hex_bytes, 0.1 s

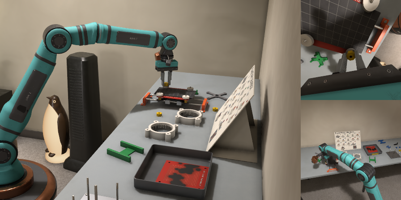R 93 598 1851, 0 100 0, -96 0 -28, 24. Base. Camera 687, 1 35 94, 100 -2 0

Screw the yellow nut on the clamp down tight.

804801804801801A99D50800800800
